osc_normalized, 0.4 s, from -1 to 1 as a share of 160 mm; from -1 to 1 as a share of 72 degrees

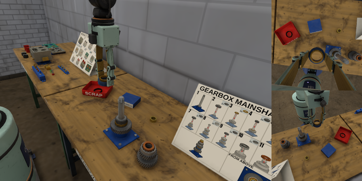R 526 -22 238, 1 1 -100, 0 -100 -1, 73. Camera 168 -640 578, 58 65 -50, 76 -64 5

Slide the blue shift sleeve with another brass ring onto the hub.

[-0.061, -0.539, 0.129, 0.000, 0.000, 0.000, 0.28]
